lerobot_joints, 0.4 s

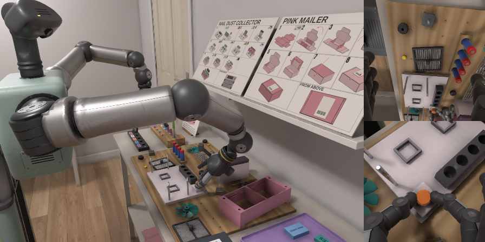R joints 102 22 -132 73 -45 59 100, 539 -104 60, -44 46 -77, 65 75 8, 15, tips 0 -18 144, 23 80 145, 0 15 146, -23 87 141. L joints 128 58 -124 117 -68 24 -31, 468 260 174, 0 -24 -97, 100 -1 0, 126, tips 0 76 145, 23 -74 147, 0 -74 147, -23 -74 147. Torso joints 663. Base. Camera 145 -936 614, 35 88 -32, 92 -39 -4
{"right_j1.pos": 101.9, "right_j2.pos": 22.3, "right_j3.pos": -131.9, "right_j4.pos": 73.1, "right_j5.pos": -44.5, "right_j6.pos": 59.4, "right_j7.pos": 100.5, "right_grip.pos": 12, "right_thumb_x.pos": 0.0, "right_thumb_y.pos": -18.3, "right_thumb_z.pos": 144.5, "right_index_x.pos": 23.0, "right_index_y.pos": 79.9, "right_index_z.pos": 144.6, "right_middle_x.pos": 0.0, "right_middle_y.pos": 14.7, "right_middle_z.pos": 146.3, "right_ring_x.pos": -23.0, "right_ring_y.pos": 87.4, "right_ring_z.pos": 141.1, "left_j1.pos": 128.2, "left_j2.pos": 58.1, "left_j3.pos": -124.4, "left_j4.pos": 117.5, "left_j5.pos": -68.1, "left_j6.pos": 24.1, "left_j7.pos": -31.5, "left_grip.pos": 100, "left_thumb_x.pos": 0.0, "left_thumb_y.pos": 75.7, "left_thumb_z.pos": 144.9, "left_index_x.pos": 23.0, "left_index_y.pos": -74.0, "left_index_z.pos": 146.6, "left_middle_x.pos": 0.0, "left_middle_y.pos": -74.0, "left_middle_z.pos": 146.6, "left_ring_x.pos": -23.0, "left_ring_y.pos": -74.0, "left_ring_z.pos": 146.6, "t1.pos": 662.9, "forward.pos": 0.0, "left.pos": 0.0, "turn_left.pos": 0.0}

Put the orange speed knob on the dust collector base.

{"right_j1.pos": 101.9, "right_j2.pos": 22.3, "right_j3.pos": -131.8, "right_j4.pos": 73.1, "right_j5.pos": -44.5, "right_j6.pos": 59.3, "right_j7.pos": 100.5, "right_grip.pos": 14, "right_thumb_x.pos": 0.0, "right_thumb_y.pos": -19.4, "right_thumb_z.pos": 144.5, "right_index_x.pos": 23.0, "right_index_y.pos": 79.6, "right_index_z.pos": 144.8, "right_middle_x.pos": 0.0, "right_middle_y.pos": 15.8, "right_middle_z.pos": 146.3, "right_ring_x.pos": -23.0, "right_ring_y.pos": 87.3, "right_ring_z.pos": 140.8, "left_j1.pos": 128.2, "left_j2.pos": 58.1, "left_j3.pos": -124.4, "left_j4.pos": 117.5, "left_j5.pos": -68.1, "left_j6.pos": 24.1, "left_j7.pos": -31.5, "left_grip.pos": 100, "left_thumb_x.pos": 0.0, "left_thumb_y.pos": 75.7, "left_thumb_z.pos": 144.9, "left_index_x.pos": 23.0, "left_index_y.pos": -74.0, "left_index_z.pos": 146.6, "left_middle_x.pos": 0.0, "left_middle_y.pos": -74.0, "left_middle_z.pos": 146.6, "left_ring_x.pos": -23.0, "left_ring_y.pos": -74.0, "left_ring_z.pos": 146.6, "t1.pos": 662.9, "forward.pos": 0.0, "left.pos": 0.0, "turn_left.pos": 0.0}
